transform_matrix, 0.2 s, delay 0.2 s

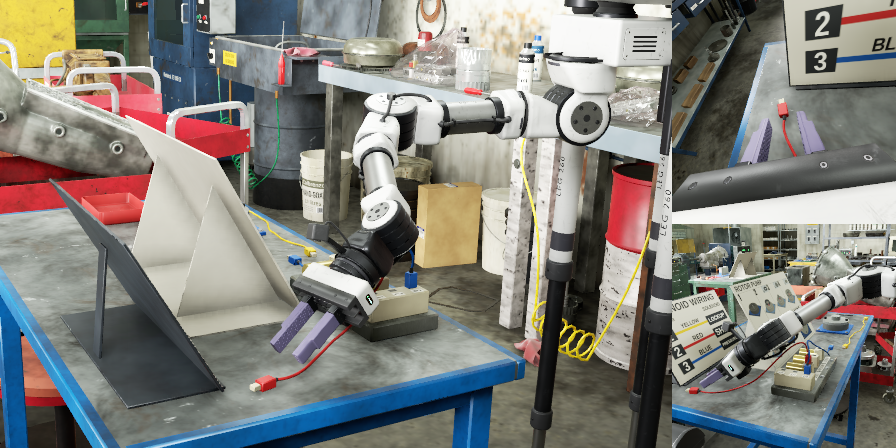R 916 328 44, 76 28 -59, 35 -94 0, 36. Base. Camera 1314 1380 527, -38 -88 -27, -92 39 3
matrix: 0.551 0.346 0.759 0.916 0.204 -0.938 0.280 0.328 0.809 0.001 -0.588 0.044; gripper: 0.036
base: 0.000 0.000 0.000

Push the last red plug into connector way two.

matrix: 0.551 0.346 0.759 0.933 0.205 -0.938 0.279 0.336 0.809 0.001 -0.588 0.029; gripper: 0.025
